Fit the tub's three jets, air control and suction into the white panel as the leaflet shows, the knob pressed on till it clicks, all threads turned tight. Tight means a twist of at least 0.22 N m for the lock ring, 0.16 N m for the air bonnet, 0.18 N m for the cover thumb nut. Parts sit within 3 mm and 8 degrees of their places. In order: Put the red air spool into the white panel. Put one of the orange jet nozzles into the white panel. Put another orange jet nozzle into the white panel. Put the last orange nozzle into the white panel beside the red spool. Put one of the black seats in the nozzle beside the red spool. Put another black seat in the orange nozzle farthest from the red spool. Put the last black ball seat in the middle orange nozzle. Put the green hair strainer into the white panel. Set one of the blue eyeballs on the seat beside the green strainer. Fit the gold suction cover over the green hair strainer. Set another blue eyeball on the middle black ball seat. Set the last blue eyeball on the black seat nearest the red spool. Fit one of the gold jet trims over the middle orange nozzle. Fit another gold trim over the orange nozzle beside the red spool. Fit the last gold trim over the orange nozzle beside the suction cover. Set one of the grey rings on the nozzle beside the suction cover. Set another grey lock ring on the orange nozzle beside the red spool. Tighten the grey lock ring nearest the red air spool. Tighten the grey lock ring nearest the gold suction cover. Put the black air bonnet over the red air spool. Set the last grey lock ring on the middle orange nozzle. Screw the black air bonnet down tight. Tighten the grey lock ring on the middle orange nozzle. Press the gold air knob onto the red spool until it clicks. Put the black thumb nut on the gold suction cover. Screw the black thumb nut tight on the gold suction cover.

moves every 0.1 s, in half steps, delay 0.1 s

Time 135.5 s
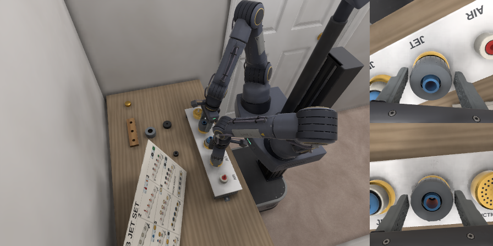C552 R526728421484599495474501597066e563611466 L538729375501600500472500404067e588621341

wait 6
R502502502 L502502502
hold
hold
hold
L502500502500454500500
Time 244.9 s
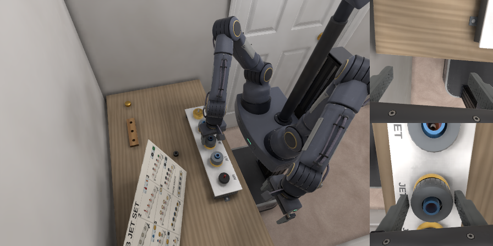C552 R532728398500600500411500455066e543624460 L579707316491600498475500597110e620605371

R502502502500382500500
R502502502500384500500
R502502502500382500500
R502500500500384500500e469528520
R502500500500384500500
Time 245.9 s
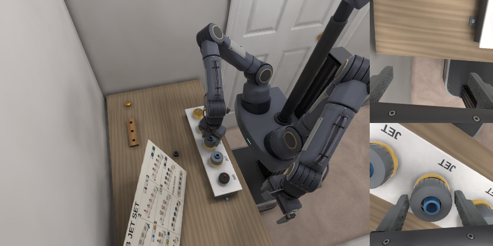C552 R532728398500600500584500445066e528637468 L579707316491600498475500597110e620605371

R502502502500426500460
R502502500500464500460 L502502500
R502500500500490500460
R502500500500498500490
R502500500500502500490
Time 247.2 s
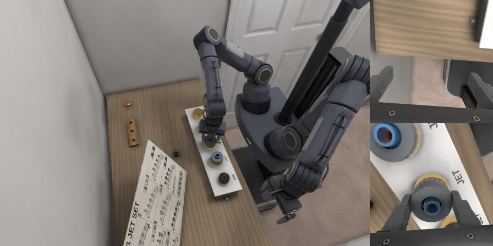C552 R532728398500600500597500477055e526640470 L579707316492600498475500597110e620605371

R502502500498616500500
R502502500498618500500
R502502500500618500500
R502502500500618500500
R502502500500616500500
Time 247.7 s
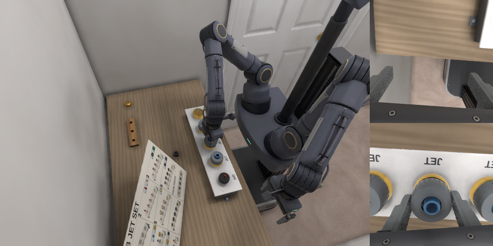C552 R532728398500600500529500404055e532633466 L579707316492600498475500597110e620605371

R502502502500616500500
R502502502500618500500
R502500502500618500500
R502500502500618502500
R502500502500618500500
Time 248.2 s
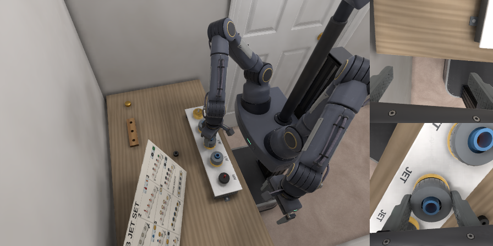C552 R532729398500600500441500419055e539627462 L579707316492600498475500597110e620605371

R502500502500618500500
R502500502500618500500
R502500502500618500500
R502500502500616500500
R504500503500616500500e528486483
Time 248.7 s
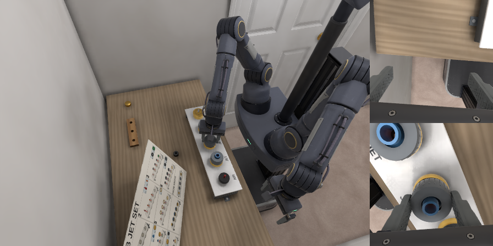C552 R532729398500600500402500521055e547622457 L579707316492600498475500597110e620605371

R504500503500618500500
R504500503500618500500
R504500503500618500500
R504500503500616500500
R504500503500614500500
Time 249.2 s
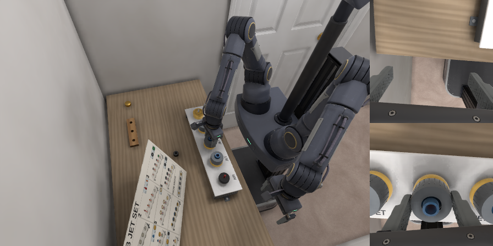C552 R532729398500600500469500595055e555618451 L579707316492600498475500597110e620605371

R504500503500618500500
R504500501500618500500
R504500501500616500500
R504500501500616500500
R504500501500616500500
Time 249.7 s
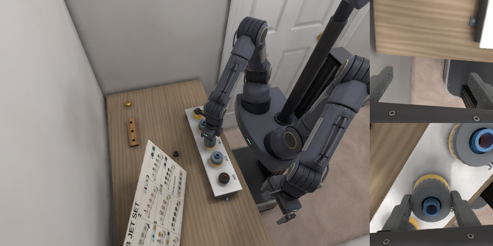C552 R532729398500600500566500575055e565617444 L579707316492600498475500597110e620605371

R504500501500616498500
R504500501500616500500
R502500500500616500500
R502500500500612500500
R502500500500572500500
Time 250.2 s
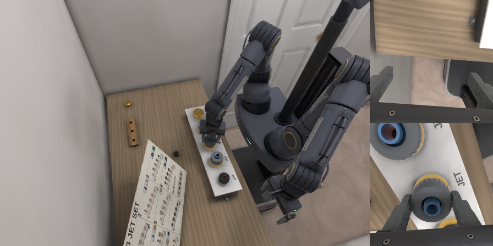C552 R532729398500600500598500481055e575617436 L579707316492600498475500597110e620605371

R502500500500534500511
R502500500500512500500
R502500500500506500500
hold
hold
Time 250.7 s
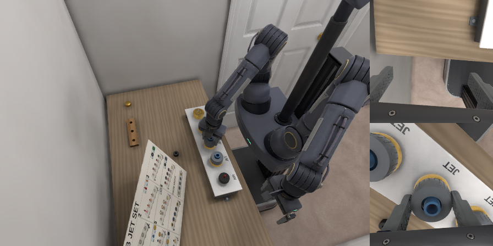C552 R532729398500600500585500448055e578618433 L579707316492600498475500597110e620605371

hold
hold
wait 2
R502502502500454500500
R502502502500408500500
R499500504500384500500
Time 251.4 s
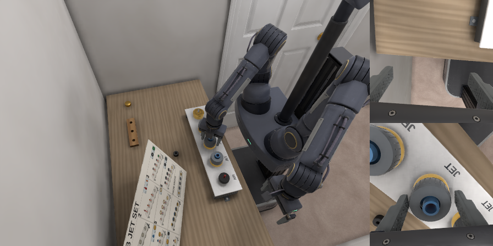C552 R532729398500600500590500456066e577618434 L579707316491600498475500597110e620605371

R501500504500386500500
R502500502500382500500
R502502502500384498500
R502502502500384500500
R502502502500384500500
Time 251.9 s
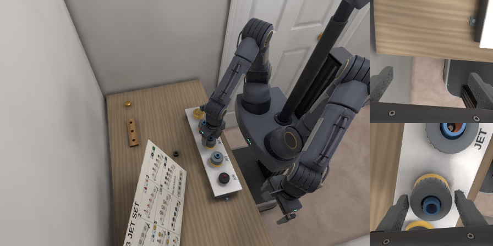C552 R532729398500600500577500564066e567617442 L579707316491600498475500597110e620605371

R502500502500384500500
R500500502500382500500
R502502502500384500500
R502502502500382498500
R502502502500384500500
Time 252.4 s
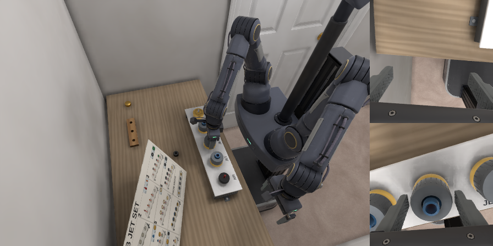C552 R532729398500600500484500599066e558618449 L579707316491600498475500597110e620605371

R502502500500384500500
R502502502500384500500
R502502502500384500500
R502502502500386500500
R502502502500382500500
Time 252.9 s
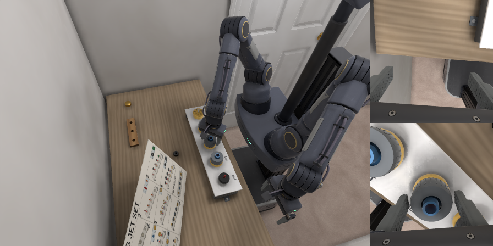C552 R532729398500600500407500536066e550621455 L579707316491600498475500597110e620605371

R502500502500384500500
R502500500500384500500
R502502502500384500500
R500502502500384500500
R502502502500384500500
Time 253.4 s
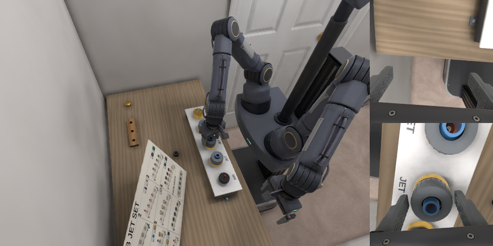C552 R532729398500600500422500437066e542625461 L579707316491600498475500597110e620605371

R502502500500384500500
R502502502500384500500
R502502502500384500500
R502502502500384500500
R502502502500382500500
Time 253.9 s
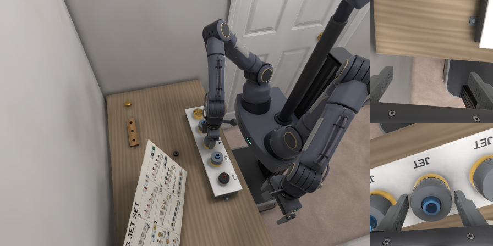C552 R532729398500600500515500401066e534631465 L579707316491600498475500597110e620605371

R502502502498384500500
R502502500498384500500
R502502500500384500500
R502502500500390500460e475532513
R502502502500426500460
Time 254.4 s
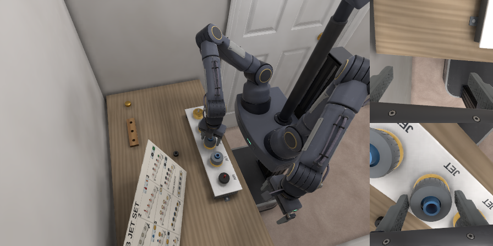C552 R532729398500600500593500462066e527638469 L579707316491600498475500597110e620605371

R502502502500466500460
R502500502
R502500502500498500500
R502500502500500500460
R502500502500500500490
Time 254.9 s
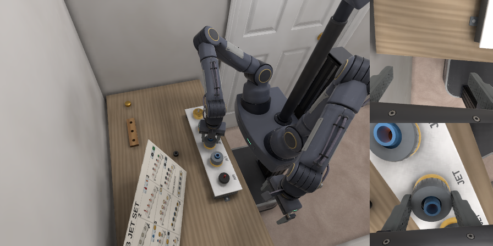C552 R532729398500600500599500486055e525641470 L579707316491600498475500597110e620605371

R502500502500500500490
R502500502500500500490
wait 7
R504498503
hold
hold
R504498503500546500500
R504498503500592500500
R504500503500616500500
R504500503500618500500
R504500503500620500500
